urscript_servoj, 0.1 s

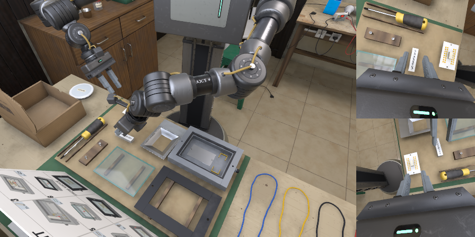R joints 46 63 -44 133 -73 -2 -105, 396 -245 128, 14 56 -82, 97 -24 0, 28. L joints 70 -5 -75 60 -67 -2 -135, 524 -158 69, -12 -56 -82, -98 21 0, 38. Torso joints 716. Base. Camera 938 155 651, -65 -18 -74, -29 96 3
servoj([0.8000, 1.0930, -0.7633, 2.3288, -1.2680, -0.0274, -1.8350]) # right
rq_move(189) # right
servoj([1.2267, -0.0943, -1.3131, 1.0452, -1.1759, -0.0302, -2.3525]) # left
rq_move(168) # left
set_torso([0.716])
set_base([0.000, 0.000, 0.0000])

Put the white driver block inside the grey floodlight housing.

servoj([1.2229, -0.0954, -1.3165, 1.0396, -1.1712, -0.0297, -2.3584]) # left
